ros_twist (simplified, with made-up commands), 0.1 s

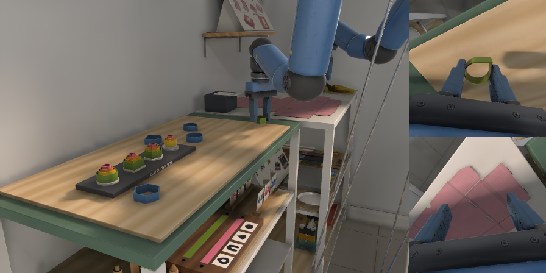R 591 -276 152, 0 0 -100, 0 100 0, 94. L 458 103 61, 0 0 -100, -1 100 0, 41. Base. Camera -490 789 335, 86 -43 -28, -45 -89 -2

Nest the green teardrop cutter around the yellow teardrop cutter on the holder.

right_twist: {linear: {x: 0.000, y: 0.000, z: 0.000}, angular: {x: 0.00, y: 0.00, z: 0.00}}
right_gripper: {position: 0.094}
left_twist: {linear: {x: -0.026, y: 0.153, z: 0.087}, angular: {x: -0.01, y: -0.02, z: -0.86}}
left_gripper: {position: 0.036}
cmd_vel: {linear: {x: 0.000, y: 0.000}, angular: {z: 0.00}}
